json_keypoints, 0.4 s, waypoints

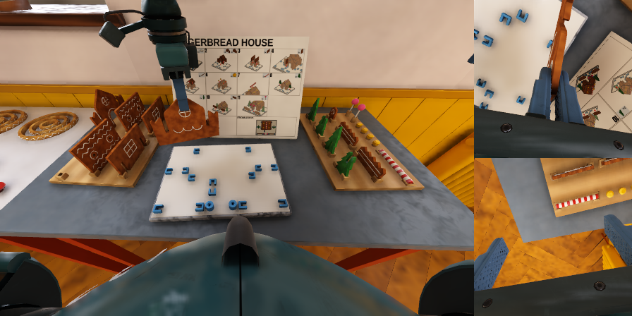R 352 -392 287, -1 1 -100, 100 0 -1, 110. L 452 131 177, -1 4 -100, 94 35 1, 7. Base. Head 1 47. Camera 109 1 358, 69 1 -73, 1 -100 0
{"right": {"points": [353.1, -393.0, 407.1, 286.9, -392.4, 287.8, 416.9, -392.1, 286.5]}, "left": {"points": [453.0, 127.0, 297.0, 464.7, 136.0, 177.2, 439.5, 126.7, 177.0]}, "base": [0.0, 0.0, 0.000], "head": [0.015, 0.814]}

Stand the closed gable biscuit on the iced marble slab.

{"right": {"points": [352.9, -392.9, 407.4, 286.7, -392.3, 288.0, 416.7, -392.0, 286.7]}, "left": {"points": [455.6, 54.1, 270.5, 469.2, 60.3, 150.7, 441.9, 57.5, 150.6]}, "head": [0.016, 0.813]}
